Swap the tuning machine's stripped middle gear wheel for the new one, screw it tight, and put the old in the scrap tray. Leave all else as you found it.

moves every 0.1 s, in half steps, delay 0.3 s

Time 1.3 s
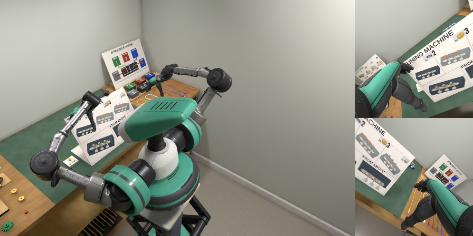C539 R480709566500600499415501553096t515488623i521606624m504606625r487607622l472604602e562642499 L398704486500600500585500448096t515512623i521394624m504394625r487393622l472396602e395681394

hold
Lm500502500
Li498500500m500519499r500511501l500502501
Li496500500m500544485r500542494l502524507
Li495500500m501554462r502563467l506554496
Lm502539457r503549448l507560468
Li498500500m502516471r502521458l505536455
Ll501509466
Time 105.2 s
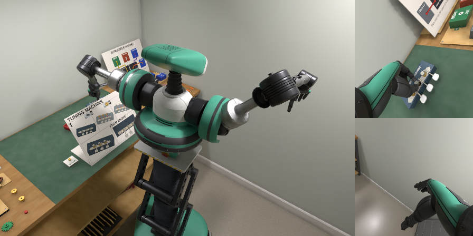C539 R654668495499600500549501587096t515488623i521606624m504606625r487607622l472604602e591598413 L373757613500600500543500410000t514461624i516439625m506456566r490459559l479460554e399650533

L502500504501394502500
L502502504501388502500
L502500504501388502500t504483494i501513495r500498499l500499499
L499500503500390500500
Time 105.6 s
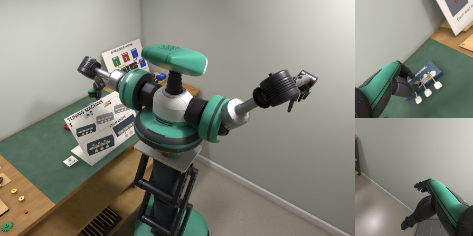C539 R654669495499600500549501587096t515488623i521606624m504606625r487607622l472604602e591598413 L373757613500600500579500439000t514461624i517440625m506455563r490458557l478459552e399652533

L499502503498400501500
L498502501498414501500
L500500500498424501500
L499502498500450500500t507483494
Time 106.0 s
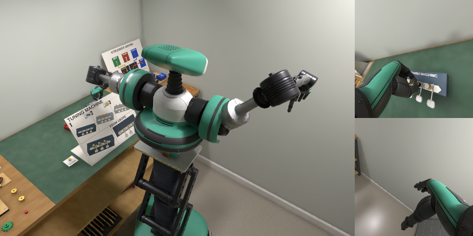C539 R654669495499600500549501587096t515488623i521606624m504606625r487607622l472604602e591598413 L373757613500600501599500513000t513462624i516441625m506455563r490457556l478458551e403666539

L499502498500478500500
hold
hold
L497502499500504500500t505485494i502511496
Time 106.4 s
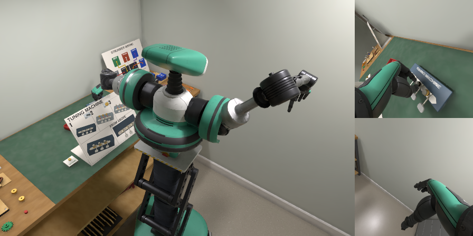C539 R654669495499600499549501587096t515488623i521606624m504606625r487607622l472604602e591598413 L374757613500600500584500554000t513462624i516440625m506455563r490457555l478458551e417679549

L497502499498514501500t502494498i501504499
L496500500499542498500t499500500i500499500
L496500500499568498500t499501500
L495500498499588498500t500501500i500499500
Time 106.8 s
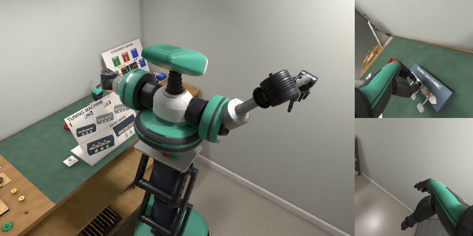C539 R654669495499600500549501587096t515488623i521606624m504606625r487607622l472604602e591598413 L374757613499600500584500554000t515462624i516440625m506455563r490457555l478458551e417680549

L498502496499602498500t500501500i499498500
L500500496498610496500
L500500496497612497500t500499499i500501500
L500500496499608498500i501503500
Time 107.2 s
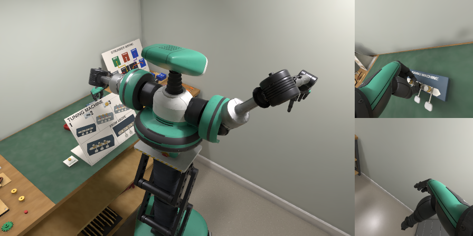C539 R654669495499600500549501587096t515488623i521606624m504606625r487607622l472604602e591598413 L373757614499600500600501506004t514466625i516439625m506455563r490457555l478458551e405670541

L500500496499598498500t500499499e490454478
L500500496498590496500
L499498498501566497500
L497498499502540499500i500503499
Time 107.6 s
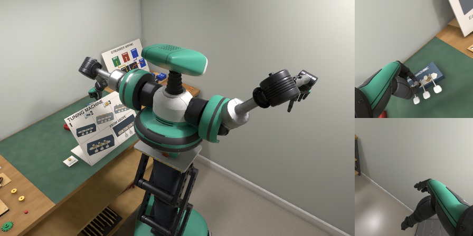C539 R654669495499600500549501587096t515488623i521606624m504606625r487607622l472604602e591598413 L373757613499600500575501434003t514466624i516439625m506455563r490457555l478458551e399653534

L501498497499524498500
L501498497500518500500
L497496499501516502500i500504499
L497498499500518500500i500505499e489516479
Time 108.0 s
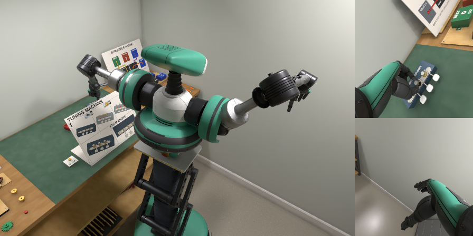C539 R654668495499600500549501587096t515488623i521606624m504606625r487607622l472604602e591598413 L373757613500600499540499409003t514465624i516438625m506455563r490457555l478458551e399649533

L497498499499520498500e484522474
L505500502501522497500i501504499
L504504500499524498500
L504500500500522500500i501504498
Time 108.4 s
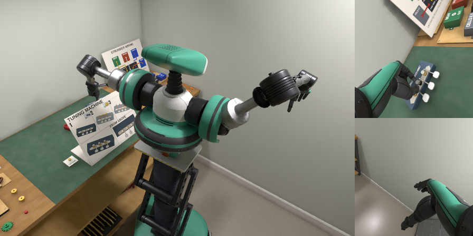C539 R654668495499600500549501587096t515488623i521606624m504606625r487607622l472604602e591597413 L372756613499600500530500405003t514465624i516439625m506455563r490457555l478458551e398651531

L504500500500520500500
L504500498500518500500
L504500500500514500500
hold
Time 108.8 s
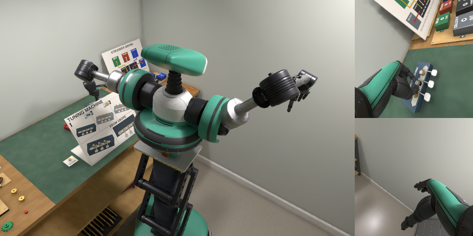C539 R654668495499600500549501587096t515488623i521606624m504606625r487607622l472604602e591598413 L372757613500600500515500401003t514465624i516440624m506455563r490457555l478458551e396655528

Li501504499
hold
hold
Li500505500
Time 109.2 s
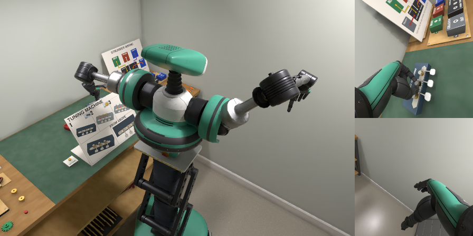C539 R654668495499600500549501587096t515488623i521606624m504606625r487607622l472604602e591598413 L372757613500600500509500400002t514465624i516440624m506455563r490457555l478458551e396656527

Lt501498501i499497501m500501511r500503511l501503509
Lt501497501i499496501
L501500497500498500500t501496500
L500498500500496500500t501495500i500498500
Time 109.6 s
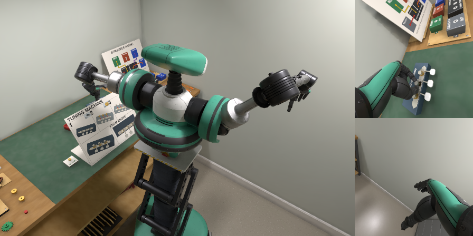C539 R654668495499600500549501587096t515488623i521606624m504606625r487607622l472604602e591598413 L373757613500600500509500400002t514465624i516440625m507455563r490457556l478458551e396656527

L500498500500494500500t501496499i501504499
L500500500500494500500t501491496i501510497m500500498r500500497l500500498
L501500502500492500500t502487495i502514496m500500497
L500500500500484500500t501490496i501510497m500500497r500500497l501500497
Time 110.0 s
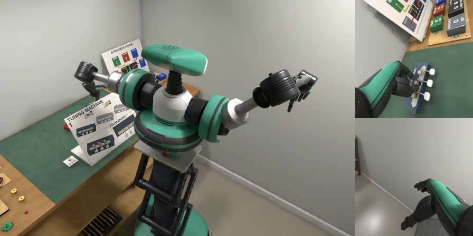C539 R654668495499600500549501587096t515488623i521606624m504606625r487607622l472604602e591598413 L373757613500600500512500401001t515462625i516436625m507456574r490460566l479461560e396656527

L500498500500478500500t501489496m500500497r500500497e505486511
L500498500500478500500t502488496i502510497m500500497r500500497l501499498
L500498500500476500500m500500497r500500497l501500498
L500498500500476500500m500500497r500500497l500500498
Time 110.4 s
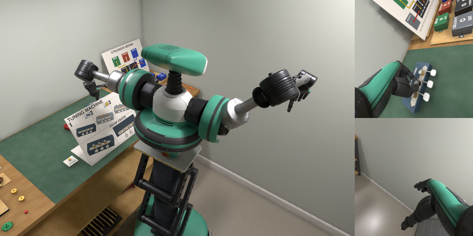C539 R654668495499600500549501587096t515488623i521606624m504606625r487607622l472604602e591598413 L373757613500600500520500402000t515461624i516439625m507456571r490460563l479461557e396654528

L502500499500476500500t502487496i501511497m500500497l500500498
L502500499500476500500m500500497r500499497l500500498e506492508
L502500499500476500500t502487495i501513496m500500497l500499498
L500500500500474500500t503485494i502514495m500499498
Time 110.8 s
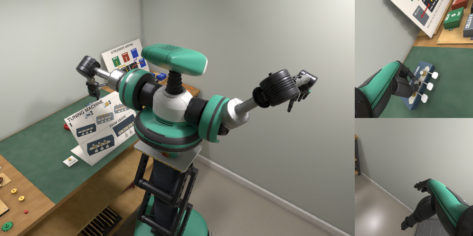C539 R654669495499600499549501587096t515488623i521606624m504606625r487607622l472604602e591597413 L373757613500600500538500407000t515461624i516439625m507456566r490460559l479460554e398650532

L501500502500448500500m500499498r500499499l500499499
L501500502500414500500l500499499
L501500502501394502500t503484494r499499499
L501500502501390502500
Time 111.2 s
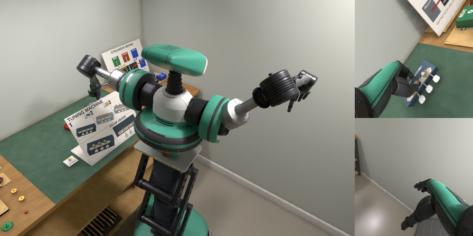C539 R654669495499600500549501587096t515488623i521606624m504606625r487607622l472604602e591598413 L373757613500600500553500415000t515461624i516439625m507455563r490459557l479459552e399650533

L499500503499388503500
L499500503498388501500
L498500501500400500500
L498500501500414500500
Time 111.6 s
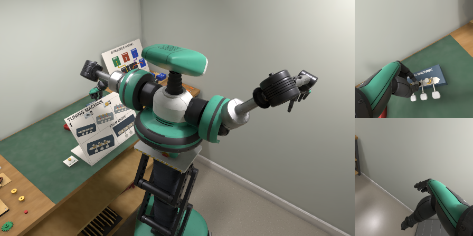C539 R654669495499600500549501587096t515488623i521606624m504606625r487607622l472604602e591598413 L373757613500600501599500484000t514462624i516440625m507455562r490458556l478459551e401662537

L498500501498426501500
L499502498498450501500
L498502496498478501500
L499500498
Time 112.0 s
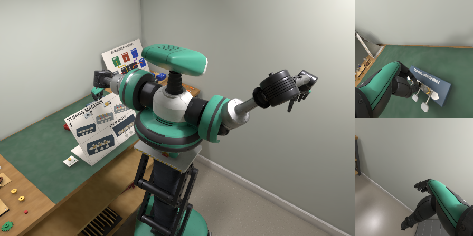C539 R654669495499600500549501587096t515488623i521606624m504606625r487607622l472604602e591598413 L373757613500600500589500547000t514462624i516440625m507455562r490458556l478459551e414678547

hold
Lt503485495i502511497r500499500
L497500499500504500500t501494498i501504499
L497500499500510500500t499500500i500499500r500501500
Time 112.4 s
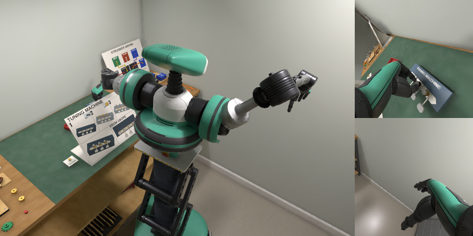C539 R654669495499600499549501587096t515488623i521606624m504606625r487607622l472604602e591598413 L374757613500600500584500555000t515462624i516440625m507455562r490458556l478459551e418680550

L496500500500534500500t500501500r500501500
L496500500502564499500t500501500i499498500
L498500496499584498500t501501500i500498500
L500500496498598496500t501500499i500499500
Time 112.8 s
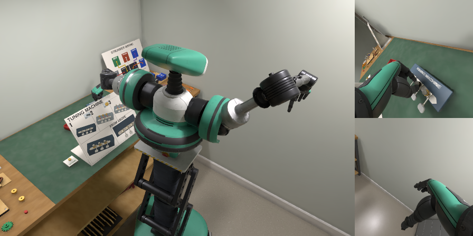C539 R654669496499600499549501587096t515488623i521606624m504606625r487607622l472604602e591598413 L373757613499600500589501546002t514464625i516439625m507455562r490458556l478459551e414678547

L501500497498608496500i500501500
L501500497498612496500i500503500
L502500495499610498500
L502500495499602498500t500498500
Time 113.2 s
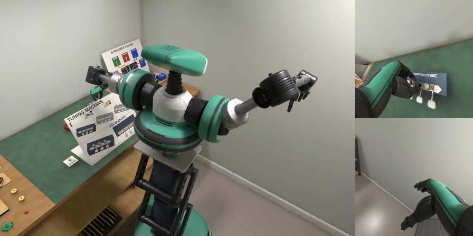C539 R654668495499600500549501587096t515488623i521606624m504606625r487607622l472604602e591598413 L373757613499600500598501480005t514467624i516438625m507455562r490458556l478459551e401661537

L500500496498592496500t500499500e494470487
L501500497498572496500
L500500500502544499500
L502500499502526499500i501503499
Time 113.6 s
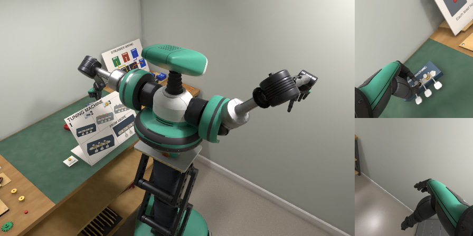C539 R654669495499600500549501587096t515488623i521606624m504606625r487607622l472604602e591598413 L373757613500600499560499420003t515465624i515438625m507455562r490458556l478459551e399650533

L504500498501520497500
L500498500500518500500i501504498
L498498501500516500500e490514482
L498498501499518498500i501505498e484522474
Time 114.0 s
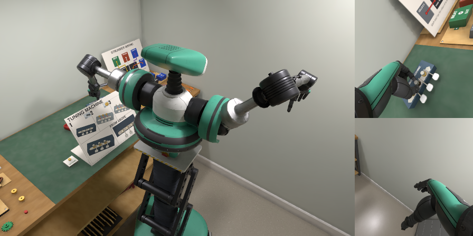C539 R654668495499600500549501587096t515488623i521606624m504606625r487607622l472604602e591598413 L373757613500600500540500408003t515465624i516438625m507455562r490458556l478459551e399649533

L503498501499520498500i500504499
L504502498500522500500
L504500498500520500500
L504500498500520500500i501505499
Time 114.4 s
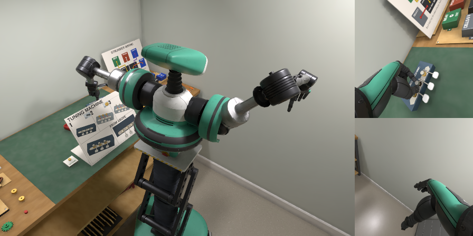C539 R654668495499600500549501587096t515488623i521606624m504606625r487607622l472604602e591597413 L372757613500600500527500404002t515465624i516439624m507455562r490458556l478459551e397652530

L502500499500520500500
L502500499500516500500
L504500498
Li500505499
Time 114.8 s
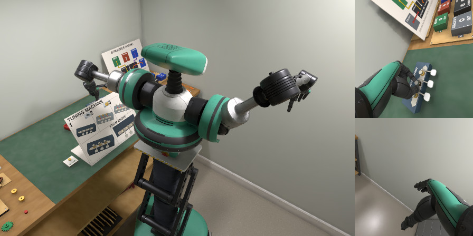C539 R654669495499600500549501587096t515488623i521606624m504606625r487607622l472604602e591597413 L372757613500600500513500401002t515465624i516439624m507455562r490458556l478459551e396655528

hold
hold
Lt500496500i499499500m499501512r500501510l501502509
L502500499500498500500i499498500
hold
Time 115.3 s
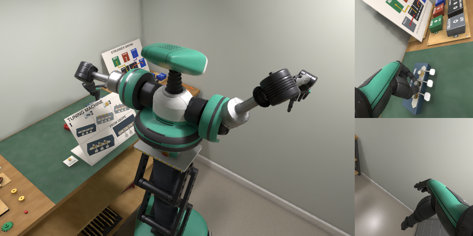C539 R654668495499600500549501587096t515488623i521606624m504606625r487607622l472604602e591597413 L373757613500600500510500400002t515465624i516439625m507455562r490458556l478459551e396656527

L500498500500496500500t501497499i501506499m500500502r500500501l500500501
L500500500500494500500t502490496i502512497m500500497r500500497l500500497
L500500500500492500500t502485494i503517495
L499500498500488500500i502515495m500500497r500500497
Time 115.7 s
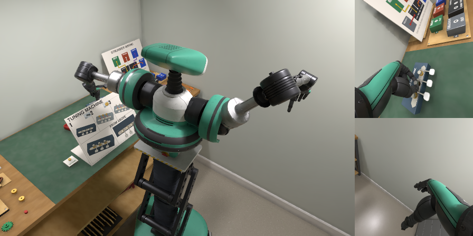C539 R654669495499600500549501587096t515488623i521606624m504606625r487607622l472604602e591597413 L373757613500600500511500401001t515462624i515437625m506456574r490460566l479461560e396656528

L499498498500482500500t502485495i502515495m500500497r500500497l501499498
L499498498498478501500m500500497l501499498
L497498499498476501500m500500497r500500497l501499498
Re500502500 L499500498500478500500m500500497l500500498e510484518
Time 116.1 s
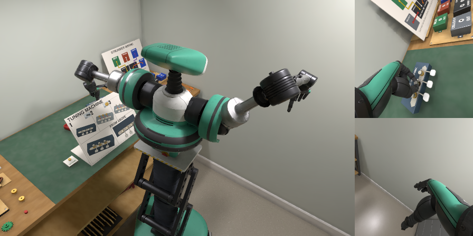C539 R654668495499600500549501587096t515488623i521606624m504606625r487607622l472604602e591597413 L373757613500600500518500402000t515462624i516439625m506456570r490460562l479461557e396655528

L501500497500478500500t502485494m500500497r500499497l500500498
L501500497500478500500
L499500498500476500500m500500497r500499498l500499498
L499500498500476500500
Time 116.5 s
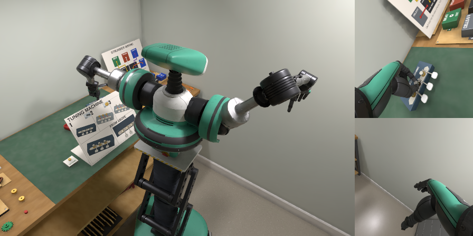C539 R654669495499600499549501587096t515488623i521606624m504606625r487607622l472604602e591597413 L373757613500600500533500406000t514461624i516439625m506456566r490460559l479460554e398651532

L499500498500472500500
L500500500500442500500t503488496i502513496m500499499r500499499l500499499
L500500500500410500500t503494498i501508498
L501500502501392502500i501507498r500499499
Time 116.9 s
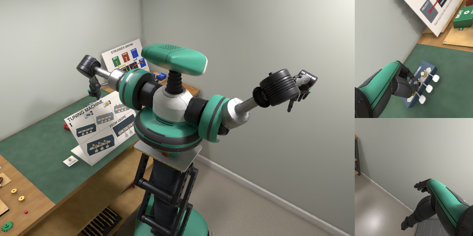C539 R654668495499600500549501587096t515488623i521606624m504606625r487607622l472604602e591597413 L373757613500600500551500414000t514461623i515439625m506456563r490459557l478459552e398650532

L503500503501388502500t504492497i501508497
L502498506501388502500t504489496i501508497
L502500506500392500500t505487496i501509497
L502500506500404500500t507485495i501509497
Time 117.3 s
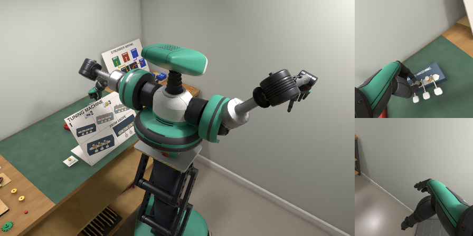C539 R654668495499600500549501587096t515488623i521606624m504606625r487607622l472604602e591597413 L372757613500600500591500459000t513462624i516441625m506455562r490458556l478458551e399655534

L502500506500416500500t509484494i501510496
L502500504500428500500t511485495i502510496
L503500503500456500500t508486496i502512496
hold
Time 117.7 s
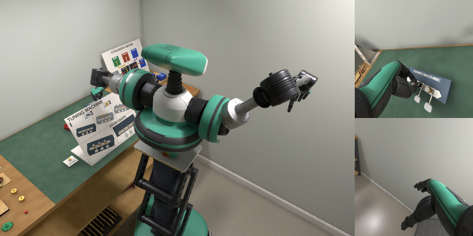C539 R654669495499600500549501587096t515488623i521606624m504606625r487607622l472604602e591597413 L373757613500600500593500537000t508460623i516443624m506455562r490457556l478458551e410675545

L500500504500498500500
Lt508488496i502513495
hold
L501498506
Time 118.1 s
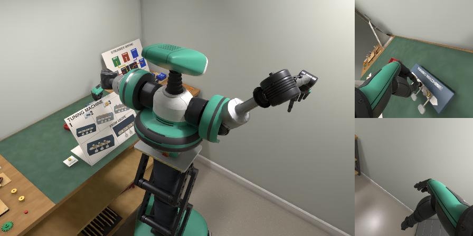C539 R654669495499600500549501587096t515488623i521606624m504606625r487607622l472604602e591597413 L373757612499600500583501555000t508457622i516444624m506455562r490457556l478458551e417679549

L501490506
L502480506
L502478506
L501482502t506493498i501509497m500500501
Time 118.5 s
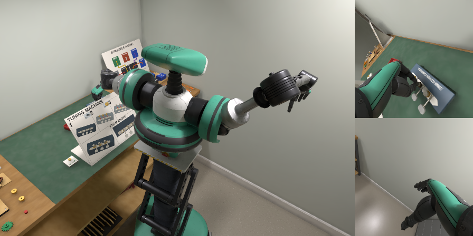C539 R654669495499600500549501587096t515488623i521606624m504606625r487607622l472604602e591597413 L373756612499600500583501555000t510453621i516445624m506455562r490457556l478458551e417679549

L500488500t505506503i499496502m500501512r500502510l501503509
Lt505503503i500499502
Li500501501
Li501504501
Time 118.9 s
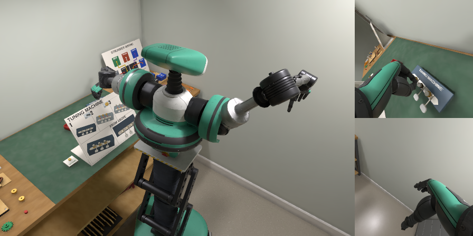C539 R654669495499600500549501587096t515488623i521606624m504606625r487607622l472604602e591597413 L373752613499600500584500555000t511455622i516446624m506456566r490459558l478459553e414676548

Li500504500
Lt501491497i501508497m500500499r500500499l500500499
Lt502484494i502515493m500500497r500500497l500500497
Lt501492497i501507497l501500497
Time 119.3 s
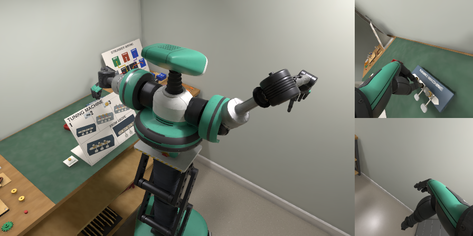C539 R654669495499600500549501587096t515488623i521606624m504606625r487607622l472604602e591597413 L373752613500600500584500555000t514458625i517445626m506456574r490459566l479461560e414676548

Lt502496499i501504499m500500497r500500497l501500497
L500502500t502496499i501504499m500500497r500500497l500500498
Li501504499m500500497r500499498l500499498
Lt501496498
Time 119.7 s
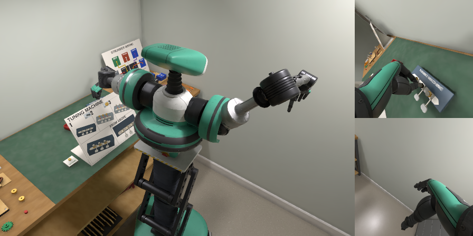C539 R654669495499600500549501587096t515488623i521606624m504606625r487607622l472604602e591597413 L373752613500600500584500555000t514457624i516447625m506456571r490460563l479461557e414676548

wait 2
Lt501498499i501502499
Lt501504500i500497500m500500503r500500502l500500502
Lt501511500i499491500m500501505r500502503l500501504
Lt500513500i498489500m500500505r500502504l500501504
